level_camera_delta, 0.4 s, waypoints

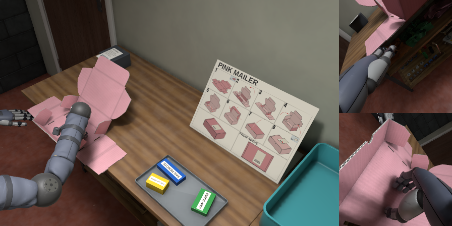R -364 952 944, 14 98 17, -67 -3 74, 47, tips 15 15 124, 21 78 126, 4 77 125, -12 78 122, -27 80 109. L -683 1025 1007, 12 99 8, -81 14 -56, 30, tips 55 -104 74, 27 -143 97, 4 -154 102, -17 -145 98, -40 -123 85. Base. Camera 1750, 0 67 74, 100 0 0

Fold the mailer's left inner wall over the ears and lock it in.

R502512498498500500498t503502501i500499500m499500500r500500500 L502455509499508502501i500500500m499500500r500500500l500500500 B500500500
